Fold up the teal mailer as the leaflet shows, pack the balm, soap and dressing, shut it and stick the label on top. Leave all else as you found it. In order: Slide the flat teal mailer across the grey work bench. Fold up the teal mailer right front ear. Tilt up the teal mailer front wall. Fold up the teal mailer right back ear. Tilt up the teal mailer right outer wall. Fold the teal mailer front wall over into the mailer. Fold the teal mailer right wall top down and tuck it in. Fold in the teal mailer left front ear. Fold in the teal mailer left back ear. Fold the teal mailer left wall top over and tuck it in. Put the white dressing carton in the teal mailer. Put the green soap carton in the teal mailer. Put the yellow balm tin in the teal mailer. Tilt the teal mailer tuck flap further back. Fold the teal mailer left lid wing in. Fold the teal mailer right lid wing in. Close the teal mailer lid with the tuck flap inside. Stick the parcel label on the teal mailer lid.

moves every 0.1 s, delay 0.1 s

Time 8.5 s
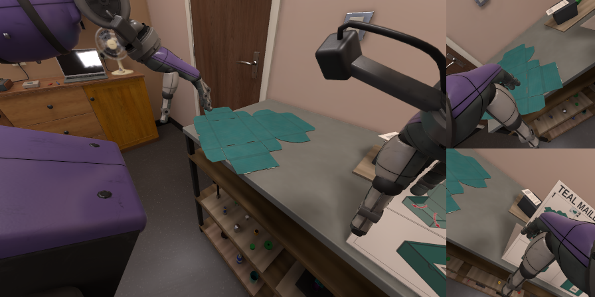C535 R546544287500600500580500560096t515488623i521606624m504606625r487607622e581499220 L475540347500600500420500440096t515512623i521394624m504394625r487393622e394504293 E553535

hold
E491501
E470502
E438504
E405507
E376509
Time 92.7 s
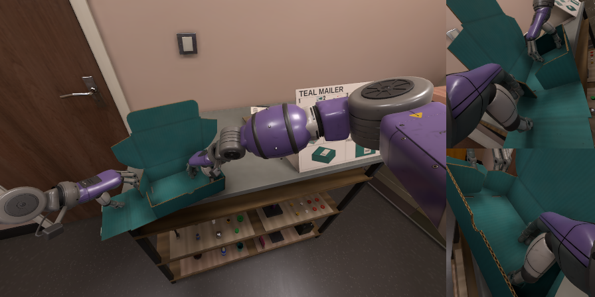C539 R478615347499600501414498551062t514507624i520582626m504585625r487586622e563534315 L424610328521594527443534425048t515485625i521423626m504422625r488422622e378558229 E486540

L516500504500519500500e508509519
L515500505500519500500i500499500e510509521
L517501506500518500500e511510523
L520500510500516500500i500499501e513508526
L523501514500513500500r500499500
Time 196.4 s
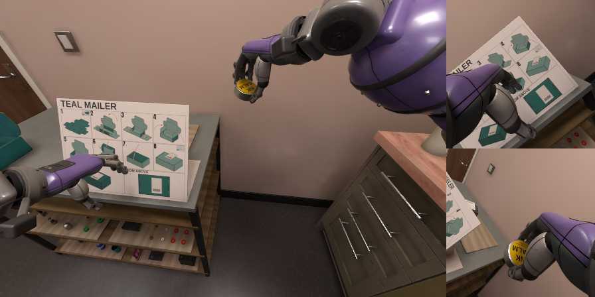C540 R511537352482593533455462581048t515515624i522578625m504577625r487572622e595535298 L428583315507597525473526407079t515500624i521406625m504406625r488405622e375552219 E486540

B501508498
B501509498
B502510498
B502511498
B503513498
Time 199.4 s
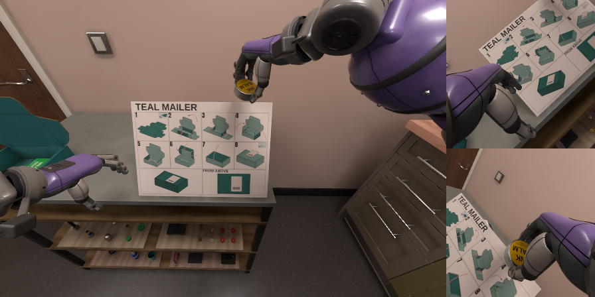C540 R511536352482593533455462581048t515515624i520578625m504577625r487572622e596535298 L428583315507597525473526407079t515500624i521406625m504406625r488405622e376552219 E486540

Ri500489498 B508539493
B508539493
B508540492
B508541492
B508541492
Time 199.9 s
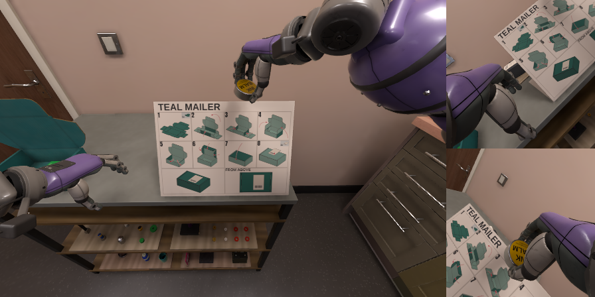C540 R511536352482593533455462581048t515515624i521578625m504578625r487572622e597535298 L428583315507597525473526407079t515500624i521406625m504406625r488405622e378552219 E486540

B508541492
B509542492
R499500500 B508541492
B508542492
B509543491
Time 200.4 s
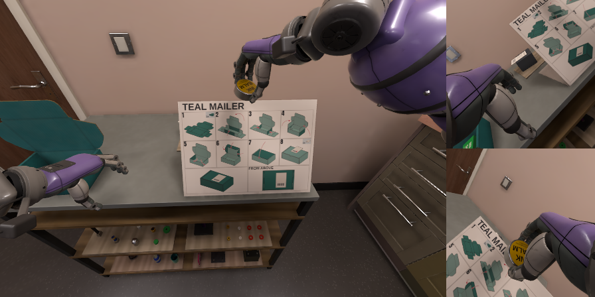C540 R511537352482593533455462581048t515515624i521578625m504578625r487572622e597535298 L428583315507597525473526407079t515500624i521406625m504406625r488405622e378552219 E486540

B509543492
B509542492
B508542492
B508542492
B508542492
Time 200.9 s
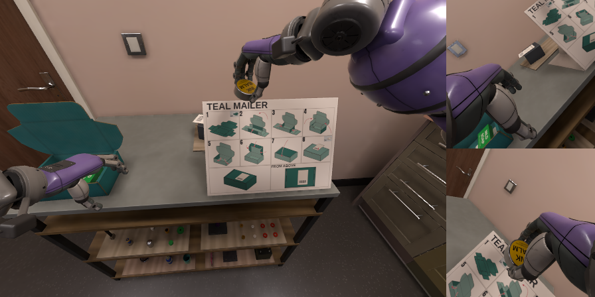C540 R511536352482593533455462581048t515515624i521578625m504578625r487572622e595535298 L428583315507597525473526407079t515500624i521406625m504406625r488405622e376552219 E486540

B509542492
B509542492
B509541492
B508541492
B508540492
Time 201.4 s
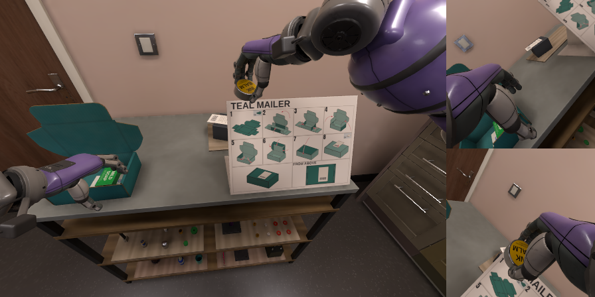C540 R511536352482593533455462581048t515515624i521578625m504578625r487572622e597535298 L428583315507597525473526407079t515500624i521406625m504406625r488405622e378552219 E486540

B508539492
B508539492
B508539493
B508538493
B507537493
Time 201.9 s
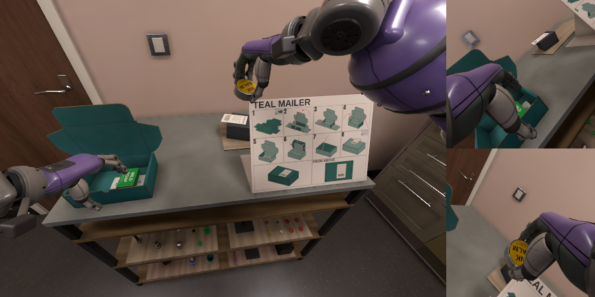C540 R511536352482593533455462581048t515515624i521578625m504578625r487572622e597535298 L428583315507597525473526407079t515500624i521406625m504406625r488405622e378552219 E486540

B507536493
B507535493
B507535493
B507534493
B507533494
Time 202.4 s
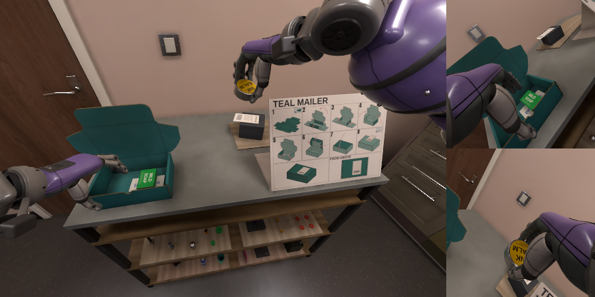C540 R511536352482593533455462581048t515515624i521578625m504578625r487572622e597535298 L428583315507597525473526407079t515500624i521406625m504406625r488405622e378552219 E486540

B506532494
B506532494
B506530494
B506529494
B506528494
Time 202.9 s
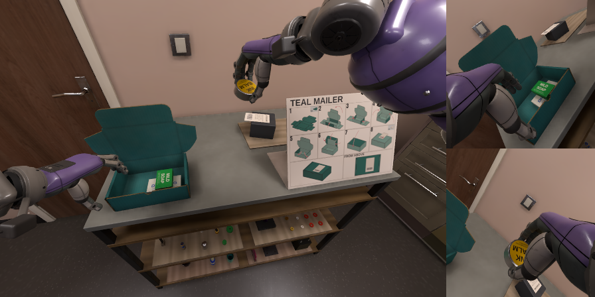C540 R511536352482593533455462581048t515515624i521578625m504578625r487572622e597535298 L428583315507597525473526407079t515500624i521406625m504406625r488405622e377552219 E486540

B505527495
B505525495
B505524495
B505524496
B504523496
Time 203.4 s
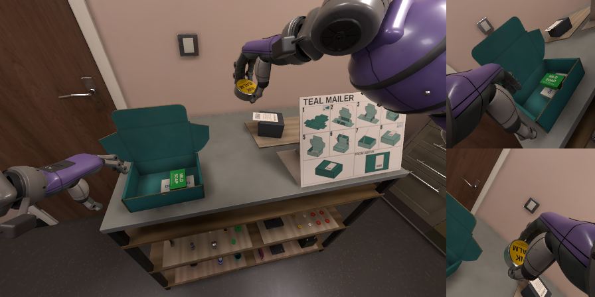C540 R511537352482593533455462581048t515515624i521578625m504578625r487572622e595535298 L428583315507597525473526407079t515500624i521406625m504406625r488405622e375552219 E486540

B504521496
B504519496
B504518497
B504517497
B503516497
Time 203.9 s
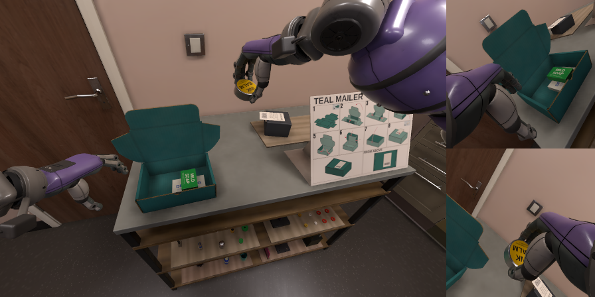C540 R511537352482593533455462581048t515515624i521578625m504578625r487572622e596535298 L428583315507597525473526407079t515500624i521406625m504406625r488405622e376552219 E486540

B503514497
B502513497
B502511498
B502510498
B502508498
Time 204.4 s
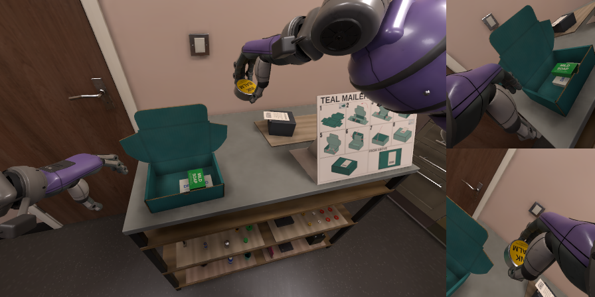C540 R511536352482593533455462581048t515515624i521578625m504578625r487572622e596535298 L428583315507597525473526407079t515500624i521406625m504406625r488405622e376552219 E486540

B501507498
B501506499
B501504500
B501503500
hold
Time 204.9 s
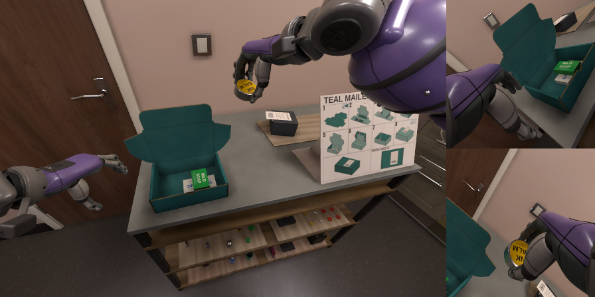C540 R511536352482593533455462581048t515515624i521578625m504578625r487572622e596535298 L428583315507597525473526407079t515500624i521406625m504406625r488405622e376552219 E486540

hold
Rt500517497i500489499m500495499
hold
hold
R490511489498502499500
R479523478496503498500
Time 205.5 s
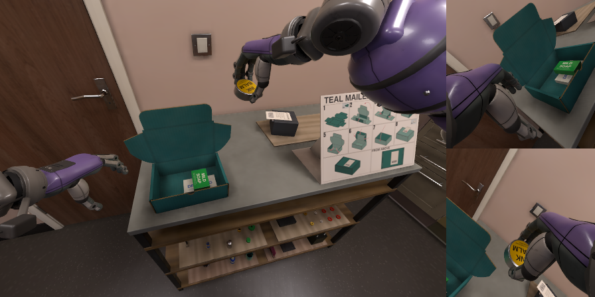C540 R510537351482593533456463582048t514515624i521578625m504578625r487572622e595535299 L428583315507597525473526407079t515500624i521406625m504406625r488405622e376552219 E486540

R472531472494504498500
R471532471494504498500
R470534469493504497500
R470533469493504497500
R470533470494505497500e462509518
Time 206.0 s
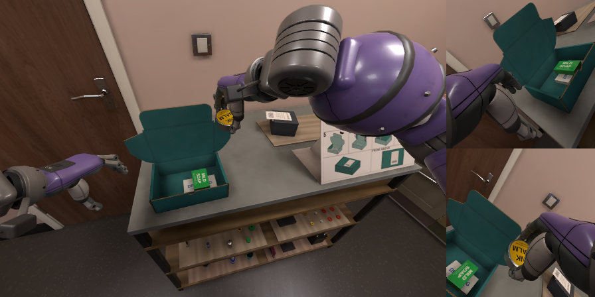C540 R496554335488596524460474588048t514515624i521578625m504578625r487572622e580541308 L428583315507597525473526407079t515500624i521406625m504406625r488405622e376552219 E486540

R469533473494505497500e459510516
R464534481493504497500e454513514
R461534492493504497500e453515511
R459533504493504497500e455515507
R458532512493505497500e456513504
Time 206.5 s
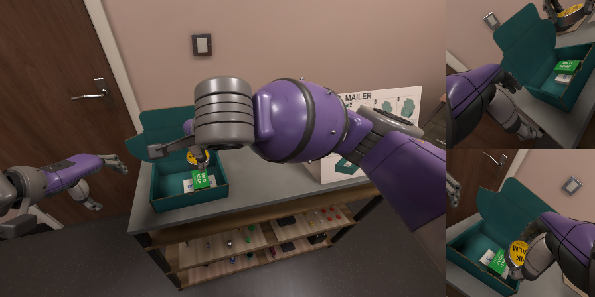C540 R477572325495599512467487594048t514515624i521578625m504578625r487572622e557548314 L428583315507597525473526407079t515500624i521406625m504406625r488405622e376552219 E486540

R457531516494505498500t502517497m500494499e458511501
R458533516494504498500
R464535515495503499500
R472540514496502499500
R484542511
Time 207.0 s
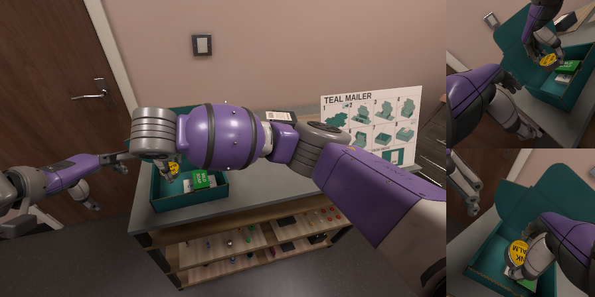C540 R457590333501600501474499597048t515515624i521578625m504578625r487572622e537555313 L428583315507597525473526407079t515500624i521406625m504406625r488405622e376552219 E486540

R493543508500501500500e496517494
R498540506
R499533504
R500526502
R500519501
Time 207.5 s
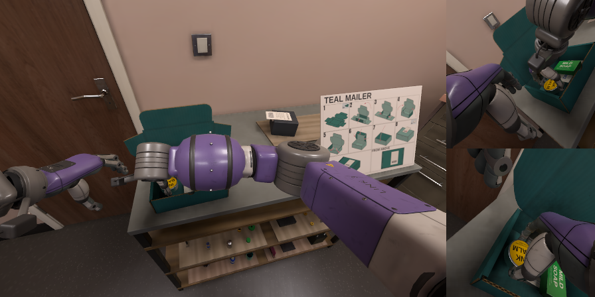C540 R453609336501600500475500597048t515515624i521578625m504578625r487572622e535562310 L428583315507597525473526407079t515500624i521406625m504406625r488405622e376552219 E486540

R500510501
hold
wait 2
Rt501509499i500494499m500497499
R501499499t500499500i500499500m500499500
Ri500501500m500501500r500501500
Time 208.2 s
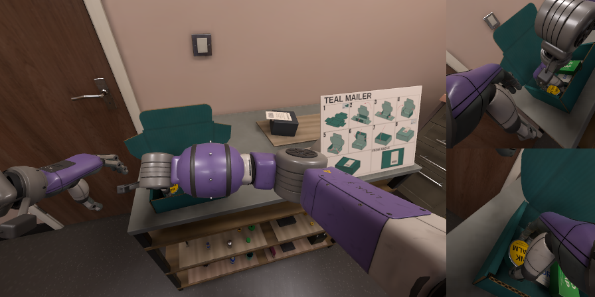C540 R453614336501600500475500597049t515514624i521579625m504578625r487572622e535565309 L428583315507597525473526407079t515500624i521406625m504406625r488405622e376552219 E486540

R500499500t500499500i500502500m500502500r500502500
R500499500t500499500i500503500m500503500r500503500
Rt500498500i500503500m500503500r500504500
Rt500492500i500508500m500508500r500512500
Rt500488500i500512500m500513500r500516500
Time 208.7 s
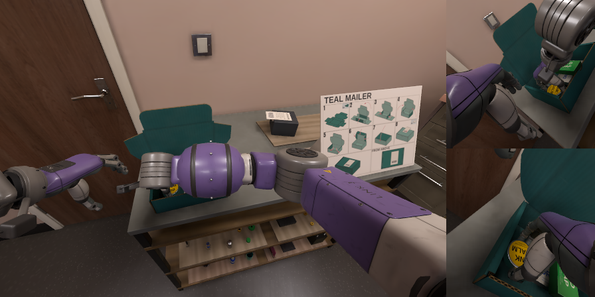C540 R453614336501600500475500597055t515511624i521582625m504581625r487576622e535565309 L428583315507597525473526407079t515500624i521406625m504406625r488405622e376552219 E486540

Rm500511500r500516500
Rr500510499
hold
R500497500
R500483499
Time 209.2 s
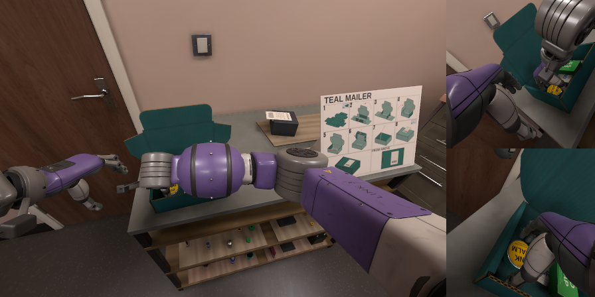C540 R453614336501600500475500597078t515500624i521593625m504593625r487593622e535565309 L428583315507597525473526407079t515500624i521406625m504406625r488405622e376552219 E486540

R501467498e501483507
R502454498500499500500e502476509
R505450498500497501500t500504500i500498500m500497500r500496500e506476509
R518463500501491501500t500510500i500492500m500492500r500491500e525484507
R532480503502486502500t500513500i500488500m500488500r500487500e545491504 L502498501500499500500t500497500i500503500m500503500r500502500
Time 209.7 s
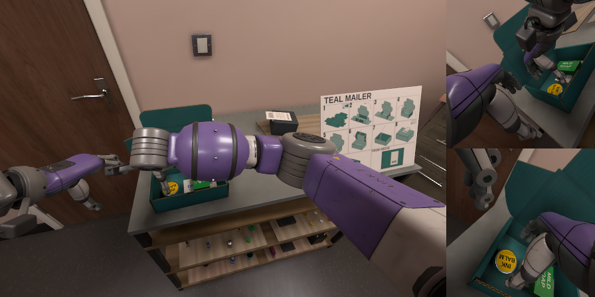C540 R454596335500600501474499596078t515500624i521593625m504593625r487593621e537556313 L428583315507597525473526407079t515500624i521406625m504406625r488405622e376552219 E486540

R539492505503483502500t500513500i500488500m500488500r500487500 L510486508501496500500t500492500i500509500m500509500r500508500
R541498505503481502500t500511500i500489500m500489500r500494500 L519473516502492501500t500488500i500512500m500512500r500512500
R541501505503480503500t500504500i500498500m500499500r500496500 L524465521503489501500t500488500i500512500m500512500r500512500
R542501505503481503500t500499500i500498500m500498500 L527462523503488501500t500489500i500512500m500512500r500512500
R541501505503482503500t500502500i500497500m500498500r500497500 L527462522503488501500t500490500i500505500m500506500r500510500
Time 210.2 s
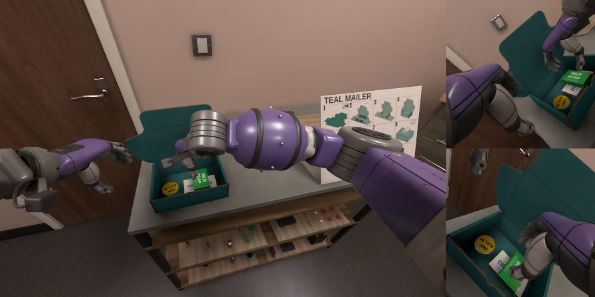C540 R476591338494600506442492581047t515517624i521578626m504579625r487578621e571554309 L436572322503596529485529406054t515488624i521419625m504419625r488418622e381559238 E486540

R541501506503481503500t500505500i500495500e553489478 L527461522503488501500t500498500i500505500m500505500r500505500
R540501506503481502500t500501500i500498500m500498500 L526462522503488502500t500498500i500503500m500503500r500503500
R539502506503482502500t500503500i500497500m500498500 L527462523504488502500t500499500i500502500m500501500
R533510505502485503500t500499500i500501500m500499500 L527463523504489501500t501486498i500507499m500504499
R525519504502488502500 L527466525503490501500t500497500i500501500m500501500r500501500e535474543
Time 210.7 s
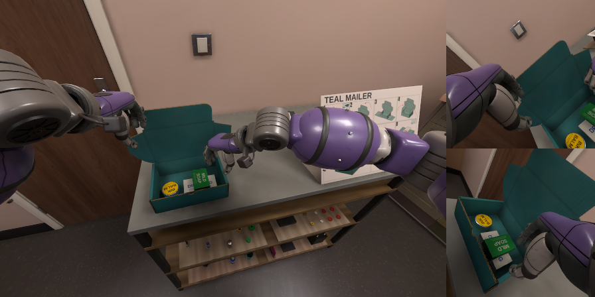C540 R497591341487599509419484557041t515519624i521574626m504575625r487576621e595549297 L450551334495594534505535406041t515482624i521426625m504426625r488426622e398553268 E486540

R514523502i500501500 L527476531502492501500t501491498i500506499m500504499e535476536
R505520500500498500500 L527488536t500505501i500498501m500499501
R501513500 L525497536501498500500
R500506500 L519501529
Rm500501501 L510502517
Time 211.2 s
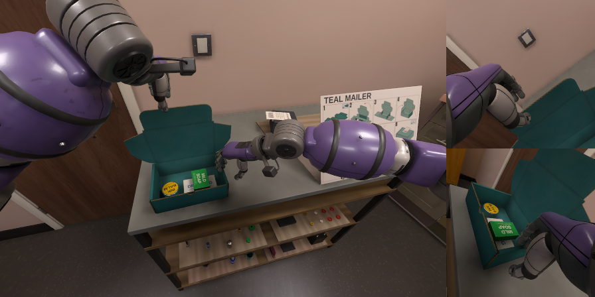C540 R502599342484598510415481550042t515518624i521575626m504574624r487576621e597550294 L464542351490593536514537408036t515478624i521428626m504427626r488426622e415545283 E486540

hold
Rm500502502
hold
L500502501t500496500i500504500m500504500r500503500
L500511502t500496499i500503499m500501499r500505500
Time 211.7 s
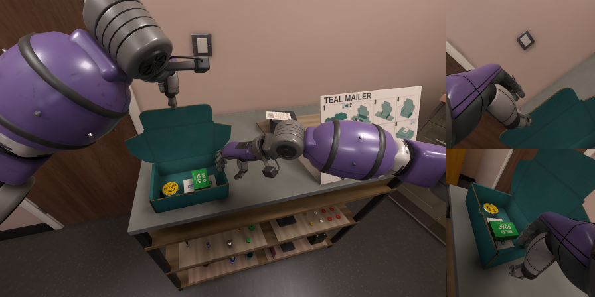C539 R502599342484598510415481550042t515518624i521575626m504574624r487576621e597550294 L465543354490593536514537408037t515479625i521428626m504427626r488426622e415545283 E486540

Rm499503502 L499521503t500492499i500506499m500503499r500507500
L499526504t500496500i500505500m500505500r500504500
Rm499503503 L499527504t500497500m500504500r500505500
L499524503t500498500i500504500m500504500r500505500e496511495
Rm500504503 L499519503t500497500i500506500m500505500r500505500
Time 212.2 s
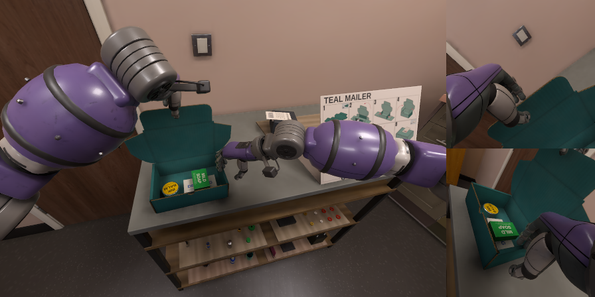C539 R502599342484598510415481550041t515518624i521575626m504574625r487576621e597550294 L465554355490593536514537408024t515472624i521435626m504433625r488434622e414553281 E486540

L499512502t500497500i500506500r500506500
L500505501t500497500i500505500m500505500r500506500
L500502501t499497500i500506500m500505500r500506500
Rm499505502 Lt499496500i500506500m500505500r500506500
L500502501i500506500m500505500r500506500
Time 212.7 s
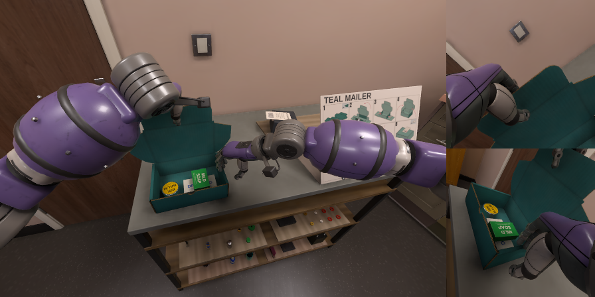C539 R502599342484598510415481550042t515518624i521575626m504574625r487576621e597550294 L465558355490593536514538408013t515469624i521442626m504439625r488442622e413554280 E486540

L500502501500499500500t500496500i500506499m500505500r500505500
Rm499506502 L500503500505499501500t500496500m500505500
L500504500511500503500t500496500m500505500
L500506500514500504500t500499500i500501500m500500499r500502500
L500507501516500505500t501495498i500505498m500500499r500503500
